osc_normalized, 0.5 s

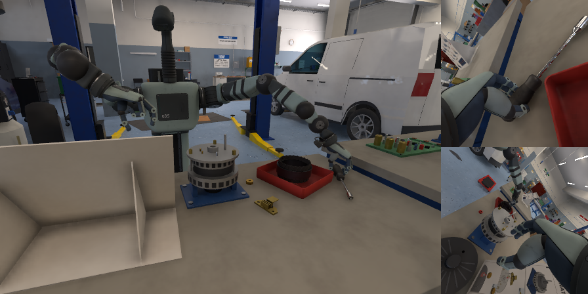R 551 -139 242, 3 21 -98, 11 97 22, 53, tips 13 7 104, 20 72 105, 6 72 106, -8 34 55. L 598 563 17, 0 -1 -100, -62 -78 0, 27, tips 13 -16 105, 18 -56 105, 3 -55 105, -11 -54 102. Base. Camera 1192 -116 384, -90 30 -33, 31 95 1

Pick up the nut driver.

[0.000, 0.000, 0.000, 0.000, 0.000, 0.000, -0.33, 0.000, 0.000, 0.000, 0.000, 0.000, 0.000, 0.000, 0.000, 0.000, 0.000, 0.000, 0.000, 0.002, -0.006, 0.074, 0.000, 0.000, 0.000, 0.73, 0.008, -0.053, -0.031, -0.002, 0.031, -0.015, 0.003, 0.020, -0.005, 0.000, 0.000, 0.000, 0.000, 0.000, 0.000]
